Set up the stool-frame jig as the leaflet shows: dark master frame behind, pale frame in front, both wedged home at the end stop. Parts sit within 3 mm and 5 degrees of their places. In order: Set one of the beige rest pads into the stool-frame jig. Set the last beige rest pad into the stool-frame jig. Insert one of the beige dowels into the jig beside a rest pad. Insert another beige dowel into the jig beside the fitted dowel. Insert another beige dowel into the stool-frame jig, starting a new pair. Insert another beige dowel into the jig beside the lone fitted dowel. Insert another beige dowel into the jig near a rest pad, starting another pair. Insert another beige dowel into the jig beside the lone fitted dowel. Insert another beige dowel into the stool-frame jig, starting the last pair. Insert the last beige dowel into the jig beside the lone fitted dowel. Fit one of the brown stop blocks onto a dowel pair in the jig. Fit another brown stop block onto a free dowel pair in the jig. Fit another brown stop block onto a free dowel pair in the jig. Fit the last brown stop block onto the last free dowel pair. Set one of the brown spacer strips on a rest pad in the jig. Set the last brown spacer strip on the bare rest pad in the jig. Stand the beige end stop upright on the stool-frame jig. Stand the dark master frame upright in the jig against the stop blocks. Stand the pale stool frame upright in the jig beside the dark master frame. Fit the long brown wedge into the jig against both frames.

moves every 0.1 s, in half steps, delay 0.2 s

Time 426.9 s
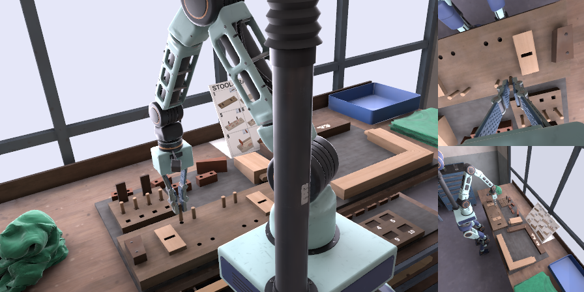C525 R462656489499600500413500451011e499517448

R498506506501500498500
R499512504
R500518500
R500520500
R500522500
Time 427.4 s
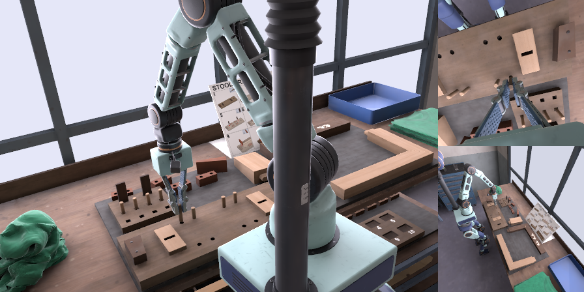C525 R462657489500600501413501451011e497518448

R500526500
R500524500
R500514500
R500506500
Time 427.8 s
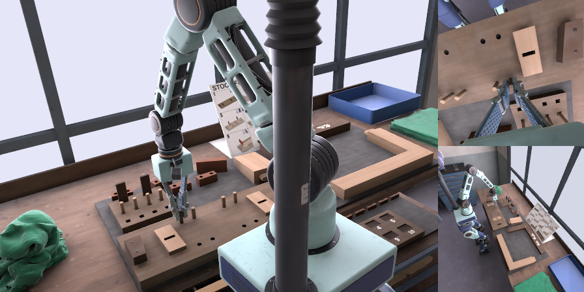C525 R462661489500600501413501451011e495520451

hold
hold
R500506500500500500510
hold
hold
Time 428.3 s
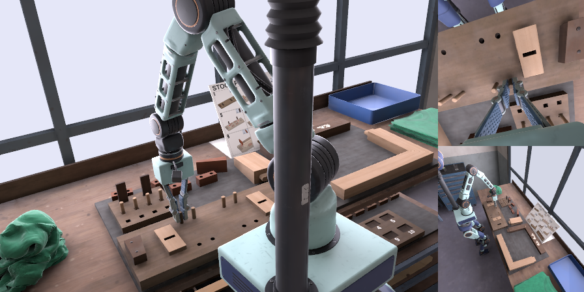C525 R462663489500600501413500451011e494521451

hold
R500486500
R500466500
R498454506500500500507
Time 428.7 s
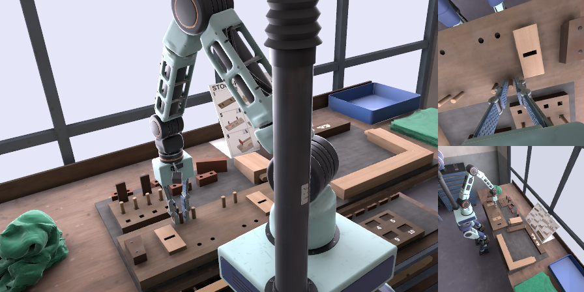C525 R462664489500600501413500451021e494521452

R492452516
R478466536
R462484565
R452500587
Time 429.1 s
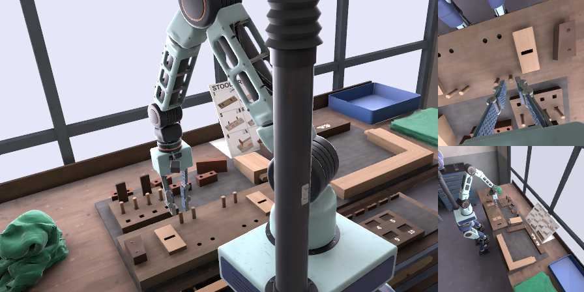C525 R461656491500600501413500451028e498518448

R442504602499500502500
R444504599
R449504593500500503500
R460508571
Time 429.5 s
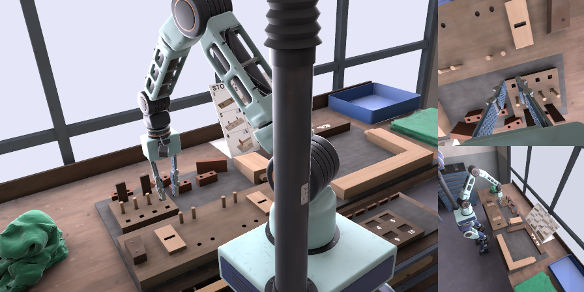C525 R451654508500600500413500451028e492525457

R474518544
R489520520
hold
hold
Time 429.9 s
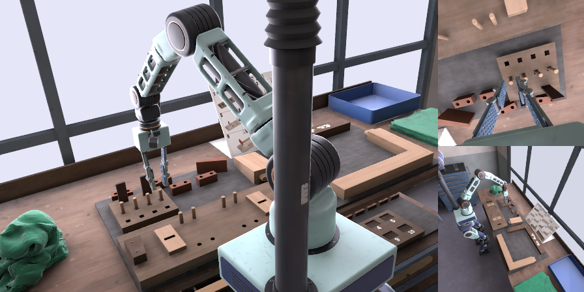C525 R442656524499600499413499451028e487535467

hold
R498500499
hold
hold
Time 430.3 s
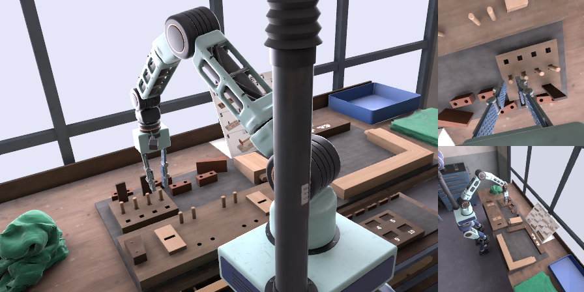C525 R442657524499600500413499451028e486536467

hold
R502516501498500499500
R502532501500500497500
R500538500
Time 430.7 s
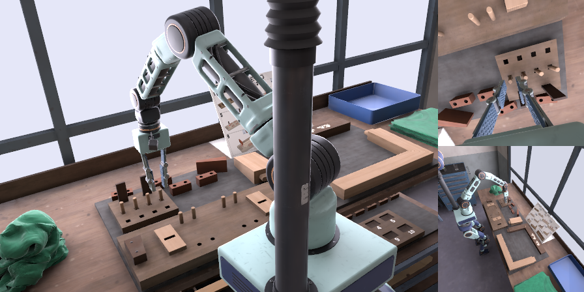C525 R442657524499600500413499451028e486536467

R500532500
R500518500
hold
hold
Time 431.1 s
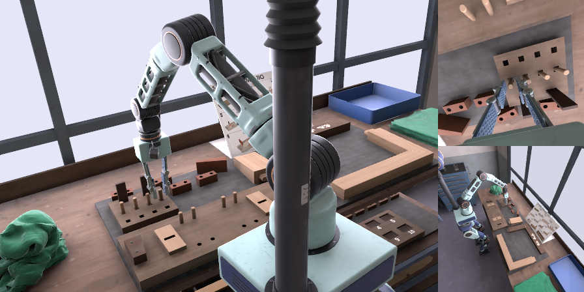C525 R442664524500600500413500451028e484540469

R500500500500500500472
hold
hold
hold
hold
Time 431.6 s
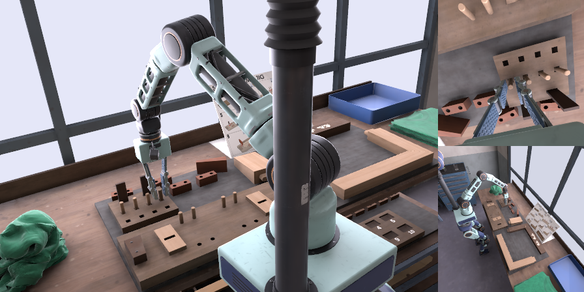C525 R442665524500600500413500451023e484540470

hold
hold
hold
R500478500
R504456498
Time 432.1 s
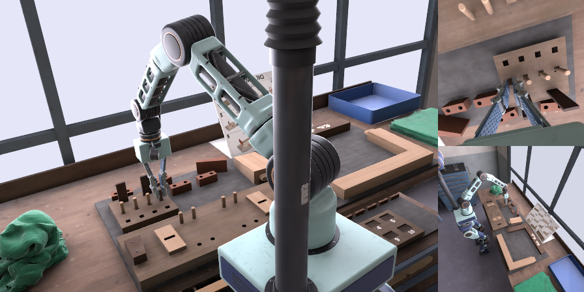C525 R442665524500600500413500451011e484540470

R520454488
R542468477
R570480465
R593488453
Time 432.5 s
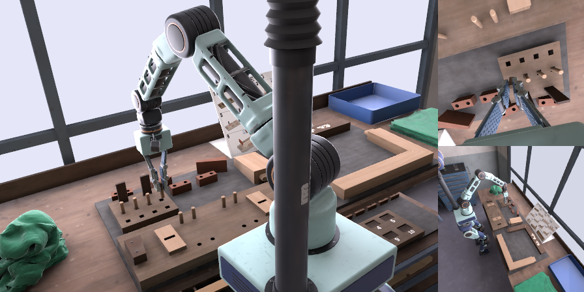C525 R445657523500600500413500451011e486535467

R608492444
R611494441
R608494441497500500500
R610494443
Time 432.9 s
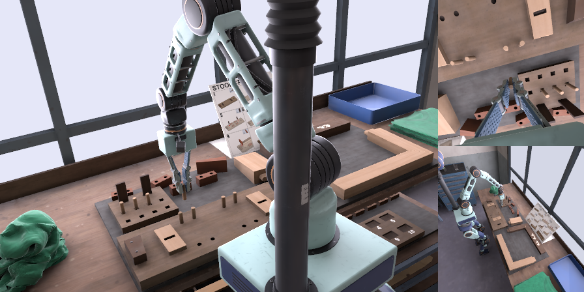C525 R466655512499600501413500451011e497523461

R611494441
R611494441
R610494443
R607494443497500497500
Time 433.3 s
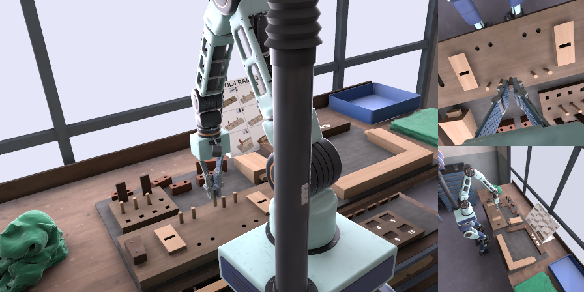C525 R487653501498600501413499451011e511514453

R584496455
R562502466
R541512479
R524518486
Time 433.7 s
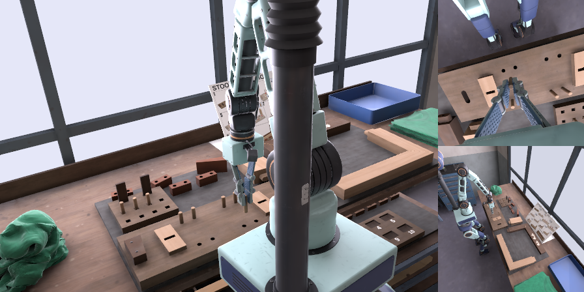C525 R511652489499600500413499451011e523508445

R512518495
R505514497
hold
R500502500
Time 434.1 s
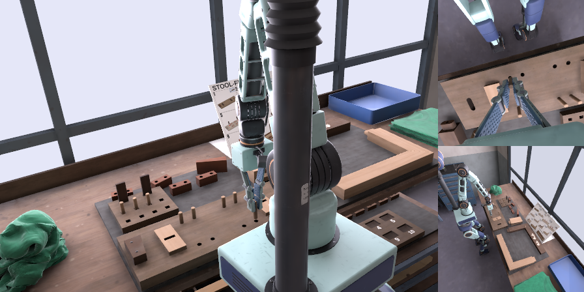C525 R515656486500600499413499451011e524508446

hold
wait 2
R502502504
R503506505500500503500
R502510504
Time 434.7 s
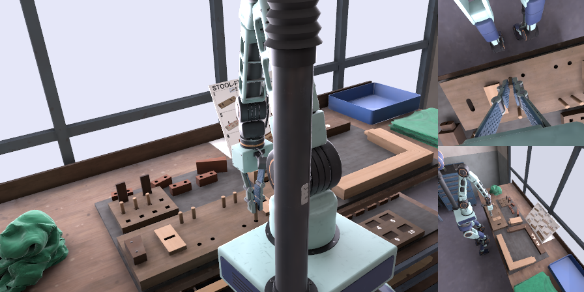C525 R516656486500600499413500451011e524509447

R500514500
R500518500
R500520500
R500524500
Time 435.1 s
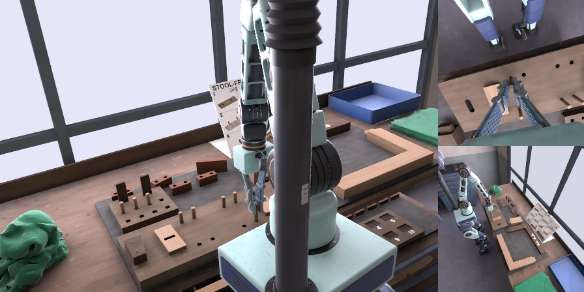C525 R516658487499600499413498451011e524510449

R500522500
R500514500
hold
hold
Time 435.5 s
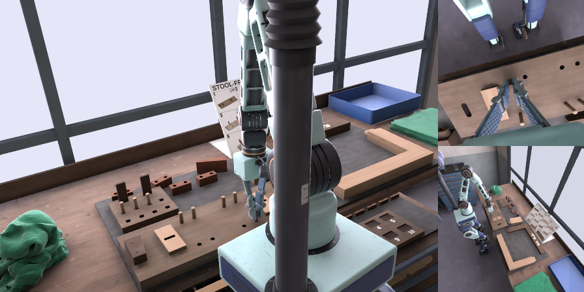C525 R516663487499600499413499450011e522512455

R500504500500500500510
hold
hold
hold
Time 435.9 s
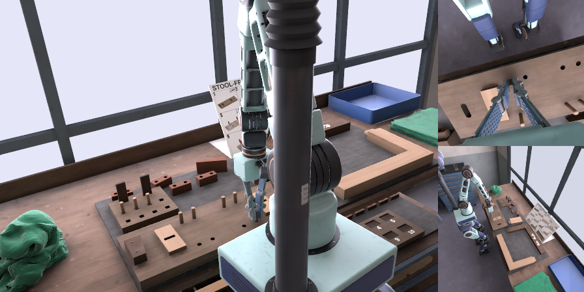C525 R516664487499600500413499450013e522512455

R500488500
R500468500
R494454501500500500507
R488452505
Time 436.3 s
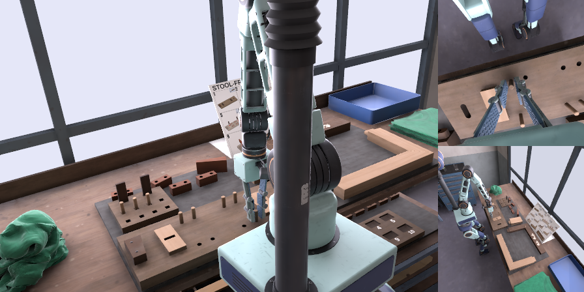C525 R516663487499600500413499450021e523512454

R466464516
R438482524e471504497
R414496535
R399502541501500498500
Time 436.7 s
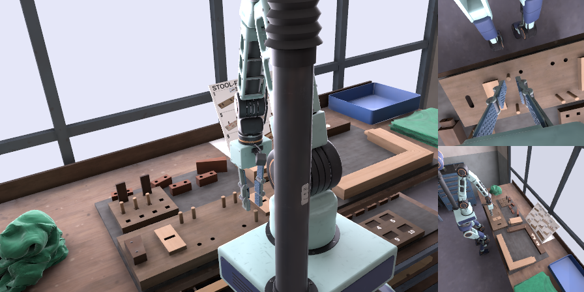C525 R512654489498600500413498451028e524508445

R392502543
R386502544
R388502545
R389500543
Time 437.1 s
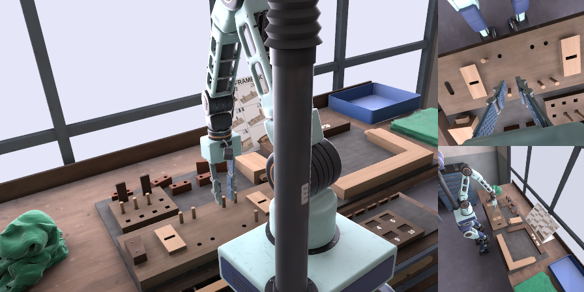C525 R492653497500600500413500450028e513512450

R392500543
R392500543
R389502543
R389502543
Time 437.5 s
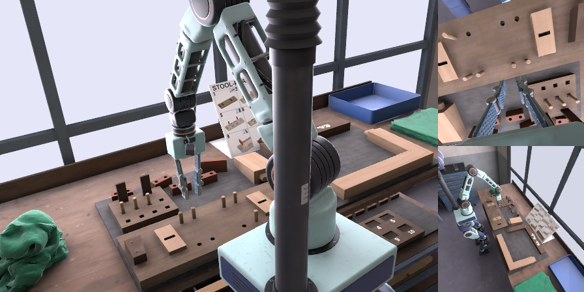C525 R470653505500600500413499451028e500519456

R395502543
R406500539
R432508527
R459518515503500503500
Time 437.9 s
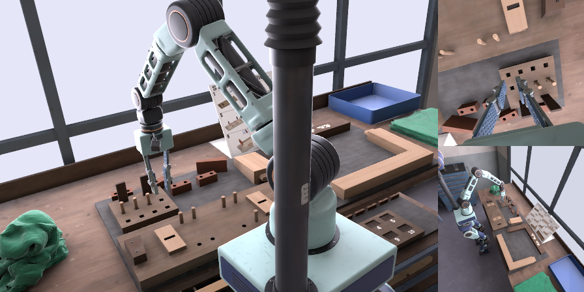C525 R443653515500600499413499451028e488530461

R481518508
R495508503
R500502500
hold
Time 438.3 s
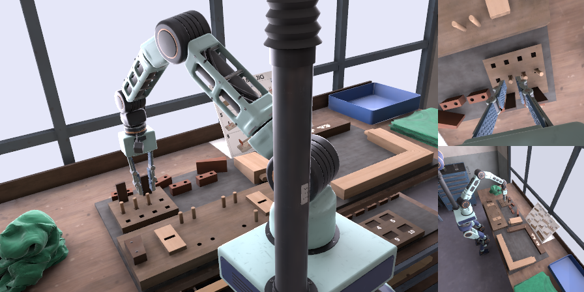C525 R433656519499600500413499451028e482537464

hold
hold
R502516501500500497500
R503534503
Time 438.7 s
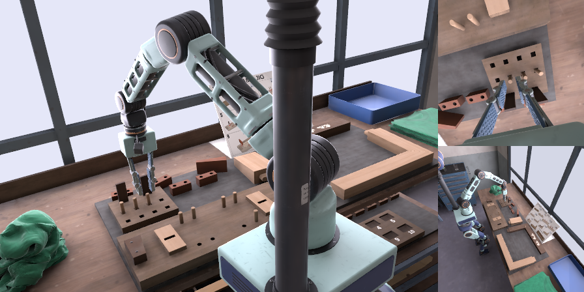C525 R433656519499600500413499451028e482537464

R504542501
R503534500500500500500
R501520498
hold
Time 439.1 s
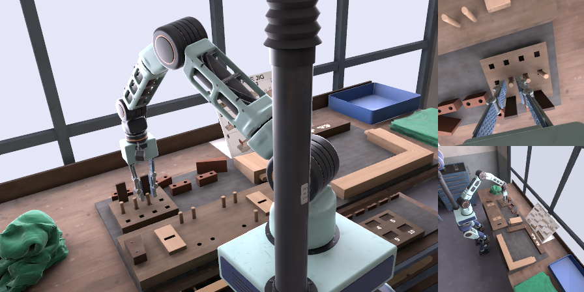C525 R433663519500600500413500451028e480540466

hold
R500498500500500500472
hold
hold
hold
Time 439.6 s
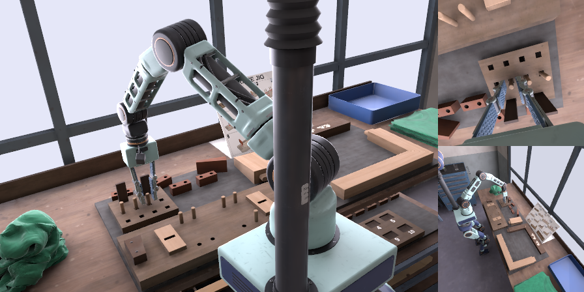C525 R433665519500600500413500451028e479542466

hold
hold
hold
hold
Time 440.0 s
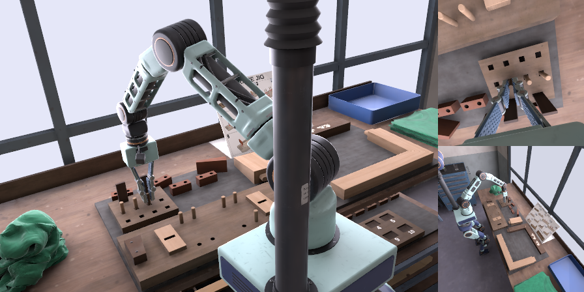C525 R433665519500600500413500451011e479542466

R500476500
R503450500
R516428493
R535424482
R565442465
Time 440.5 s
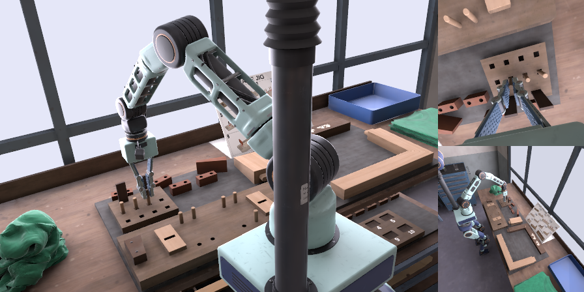C525 R433659519500600500413500451011e481539465

R593468453
R608486444
R615494442
R615498442
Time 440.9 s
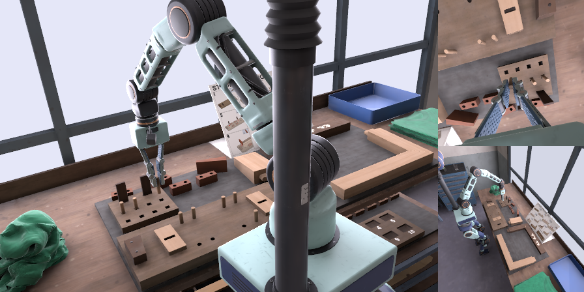C525 R447647512499600501413500450011e492525457

R614500441
R614498441
R616498440
R618498439
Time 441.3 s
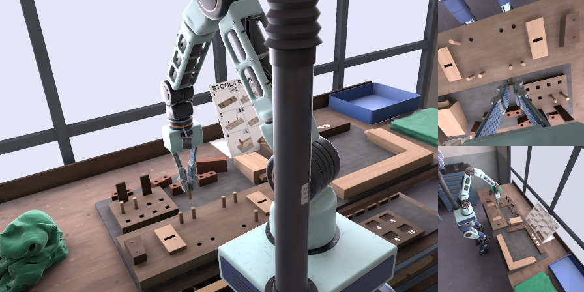C525 R469646501499600501413500450011e507514448

R610500443
R588512456
R562526468
R538536482
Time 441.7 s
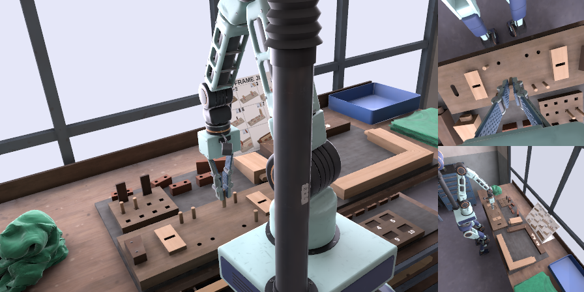C525 R497646487499600501413500451011e522507438

R522540489498500499500
R511532496
R504520498
R501508498
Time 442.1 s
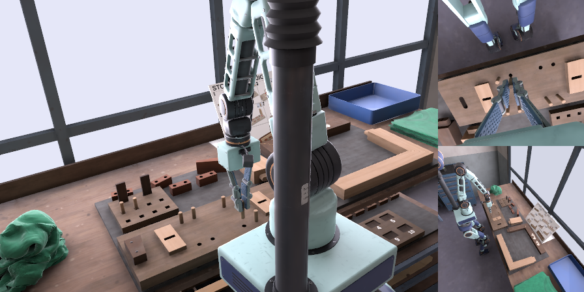C525 R507653482500600500413500451011e522507441

hold
hold
hold
hold
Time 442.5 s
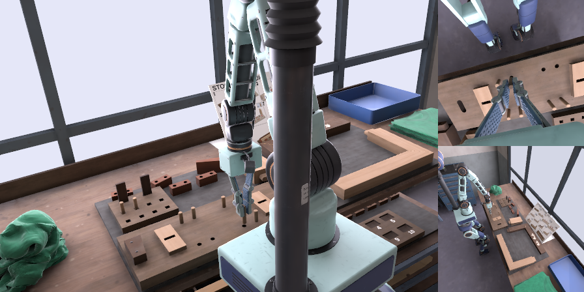C525 R507656482500600500413500451011e521508443

R498510499
R498520499501500498500
R500522500
R500522500
R500526500
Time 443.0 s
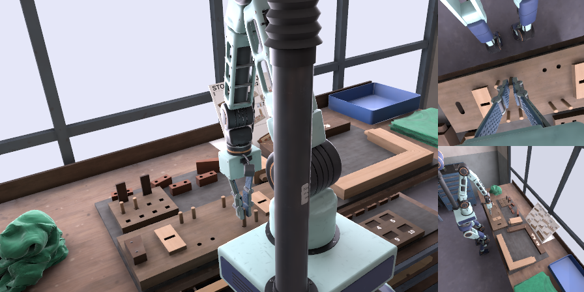C525 R507659482501600500413501451011e519509445

R500526500
R500516500
R500504500502500501500
R500504500
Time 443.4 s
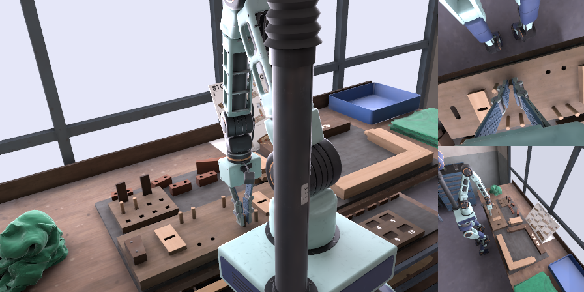C525 R507663482501600500413501451011e516512451

hold
R500504500500500500510
hold
hold
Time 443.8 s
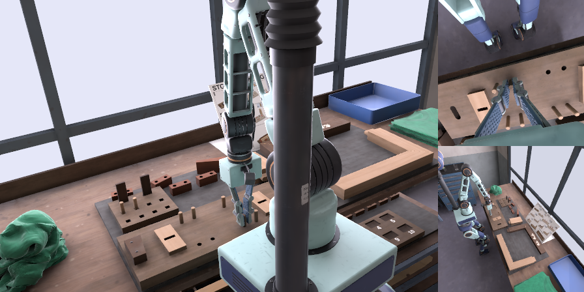C525 R507663482501600501413501451011e516512451

hold
R500496500
R499478502
R499460502500500500507
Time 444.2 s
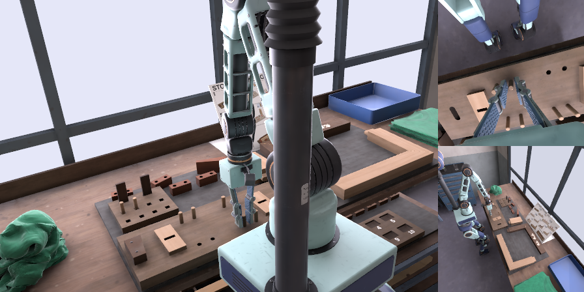C525 R507664482500600501413501451021e516512451

R490452502
R478458508
R452474520
R428492531
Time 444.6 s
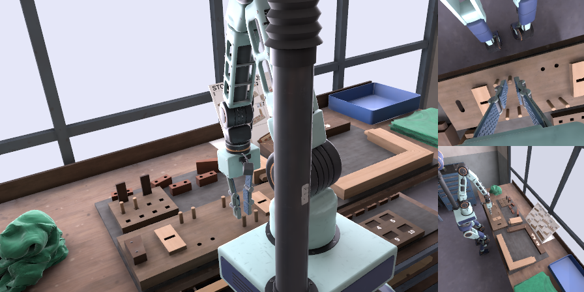C525 R506655482500600501413501451021e520509443

R404500538e443520523
R393502542e437524523
R389502543e437528526
R392502543500500503500e443530525
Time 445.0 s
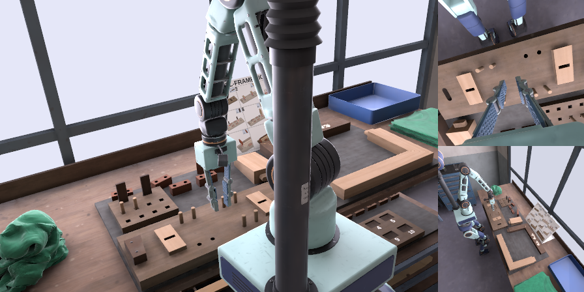C525 R488653489501600501413501451028e514510444

R391500545
R389500543
R389502543
R392502543
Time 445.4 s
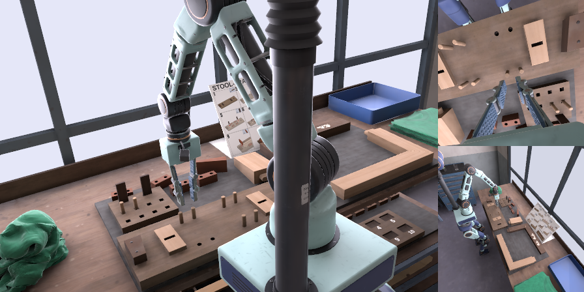C525 R464653498500600500413501451028e500517450

R391500545500500503500
R392500543
R400502539
R416504532
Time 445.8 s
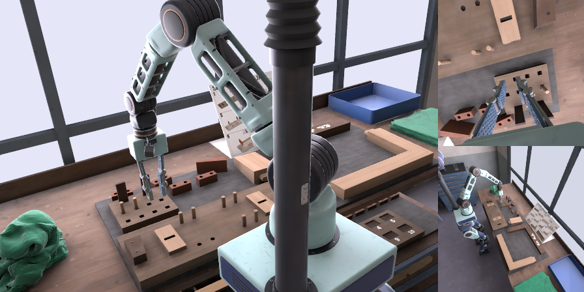C525 R443653506500600500413500451028e487527455

R445512522
R471520513
R488516505
hold
